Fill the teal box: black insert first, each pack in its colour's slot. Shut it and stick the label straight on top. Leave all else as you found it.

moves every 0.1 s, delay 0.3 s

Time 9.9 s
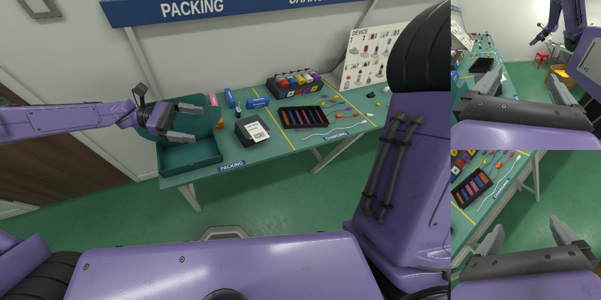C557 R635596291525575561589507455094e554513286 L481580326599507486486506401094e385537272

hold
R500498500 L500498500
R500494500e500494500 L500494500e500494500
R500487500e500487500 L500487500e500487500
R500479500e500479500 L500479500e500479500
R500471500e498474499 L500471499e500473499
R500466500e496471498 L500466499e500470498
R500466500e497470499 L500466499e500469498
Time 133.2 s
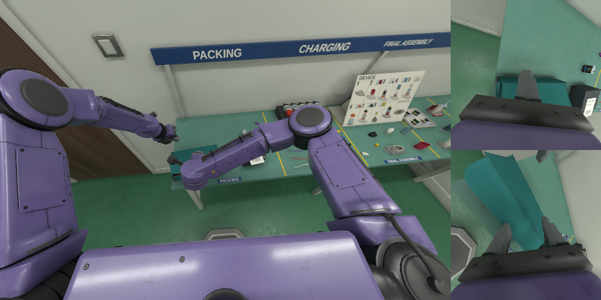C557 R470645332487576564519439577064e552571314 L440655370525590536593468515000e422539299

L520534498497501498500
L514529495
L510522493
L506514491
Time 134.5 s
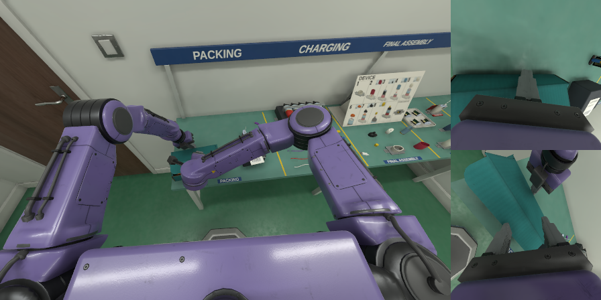C557 R470645332487576564519439577064e552571314 L457673369534592521591463518000e435556306

R499520507498500500500
R499522510495500499500
R499523512491500498500
R498523513489501498500
R498522514486501497500
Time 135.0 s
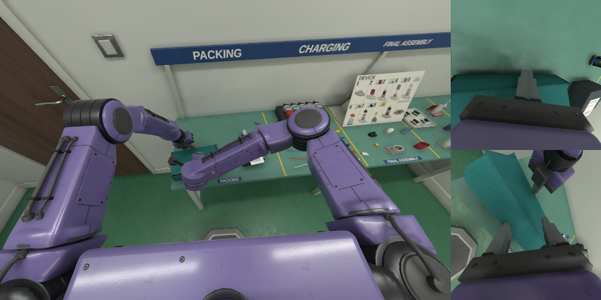C557 R469648333487577563519440577064e552574314 L457673369534592521591463518000e435556306

R498520515485501497500
R498519516485501497500
R498517515487500497500
R499512512491500498500
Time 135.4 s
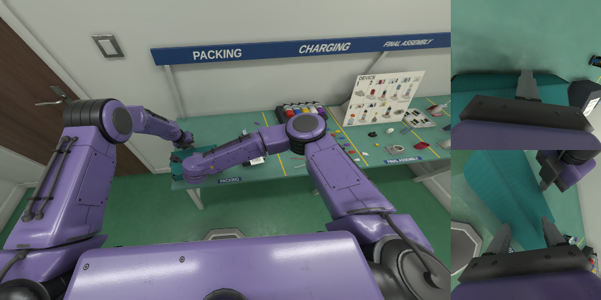C557 R469654335489583555518448583064e552577314 L457673369534592521591463518000e435556306

hold
R500504505
hold
hold
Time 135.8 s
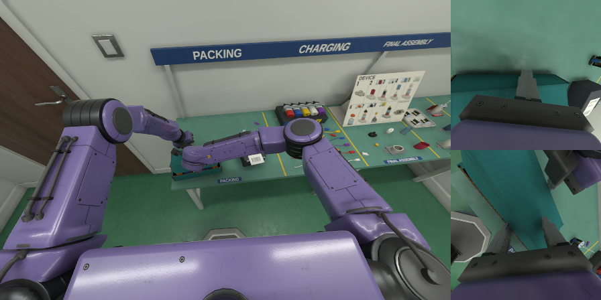C557 R468659339491591541516460590064e552581314 L457673369534592521591463518000e435556306

hold
R501505501500501500500
R501508499499501499500
R502510498501501500500
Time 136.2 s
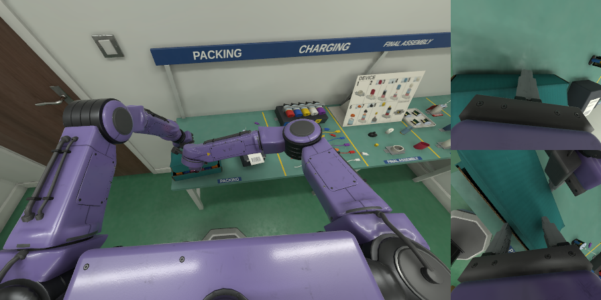C557 R468660340492591539516462591064e552582314 L457673369534592521591463518000e435556306

R502511498504501500500
R502511498507501501500e501508499
R502511498508501502500
hold
